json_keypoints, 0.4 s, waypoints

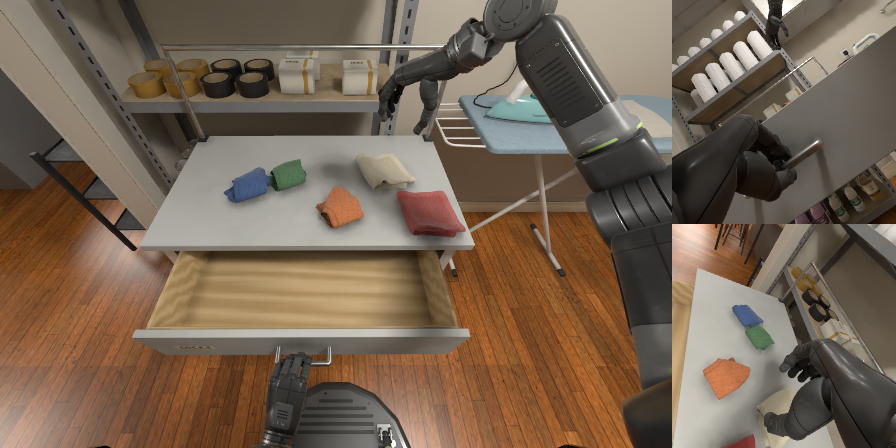R 576 -132 1112, 5 8 -100, 57 82 9, 56, tips 15 12 124, 21 82 125, 4 82 125, -12 83 121, -28 85 109. L 225 68 717, 81 -14 -58, -56 12 -82, 1, tips 16 -37 124, 21 -54 126, 4 -52 125, -12 -49 122, -28 -50 109. Base. Head 0 49. Camera 88 -1 1386, 63 0 -77, 0 -100 0
{"right": {"points": [570.1, -140.6, 1231.6, 554.0, -162.4, 1108.7, 597.2, -100.7, 1115.4], "thumb": [14.6, 11.6, 124.4], "index": [20.9, 82.2, 125.4], "middle": [4.4, 82.3, 125.1], "ring": [-12.4, 82.8, 121.2], "little": [-27.6, 85.0, 109.2]}, "left": {"points": [128.7, 85.4, 785.7, 219.4, 69.5, 707.9, 231.4, 67.0, 725.3], "thumb": [15.6, -36.6, 123.6], "index": [20.8, -53.9, 126.1], "middle": [4.1, -51.8, 125.0], "ring": [-11.9, -49.3, 121.8], "little": [-27.7, -50.4, 109.1]}, "base": [0.0, 0.0, 0.000], "head": [-0.001, 0.849]}

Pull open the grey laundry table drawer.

{"right": {"points": [569.3, -140.2, 1232.1, 553.4, -162.1, 1109.2, 596.5, -100.4, 1115.9], "thumb": [14.6, 11.5, 124.3], "index": [20.9, 82.1, 125.4], "middle": [4.4, 82.4, 125.4], "little": [-27.7, 84.4, 109.1]}, "left": {"points": [101.3, 86.0, 787.0, 192.2, 70.0, 709.6, 203.5, 67.7, 726.0], "thumb": [17.8, -67.4, 108.7], "index": [19.1, -30.3, 114.6], "middle": [4.3, -48.8, 123.6], "ring": [-11.0, -43.9, 118.8], "little": [-25.6, -47.5, 108.6]}, "base": [0.1, 0.0, 0.000]}
